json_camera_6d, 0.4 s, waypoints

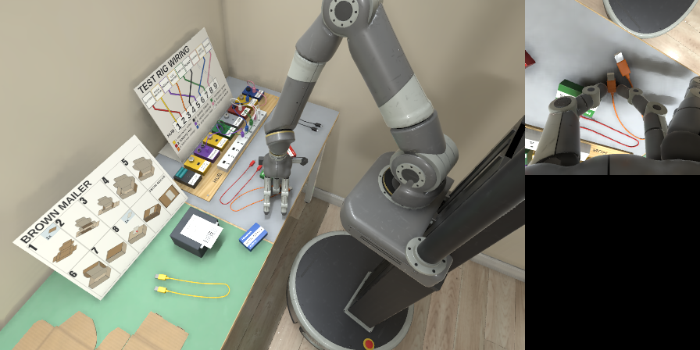R 51 33 1146, 0 58 82, -5 82 -57, 15, tips 0 -21 176, 30 124 157, 0 17 178, -30 124 157. Base. Camera 1777, 0 -58 -82
{"arm": {"position": [0.051, 0.033, 1.146], "rotation": [0.999, 0.044, -0.032, -0.054, 0.817, -0.574], "gripper": 0.015, "thumb": [0.000, -0.021, 0.176], "index": [0.030, 0.124, 0.157], "middle": [0.000, 0.017, 0.178], "ring": [-0.030, 0.124, 0.157]}, "base": [0.000, 0.000, 0.000]}

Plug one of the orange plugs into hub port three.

{"arm": {"position": [0.051, 0.034, 1.146], "rotation": [0.999, 0.042, -0.031, -0.053, 0.815, -0.577], "gripper": 0.000, "thumb": [0.000, -0.015, 0.174], "index": [0.030, 0.119, 0.161], "middle": [0.000, 0.008, 0.176], "ring": [-0.030, 0.118, 0.162]}, "base": [0.000, 0.000, 0.000]}
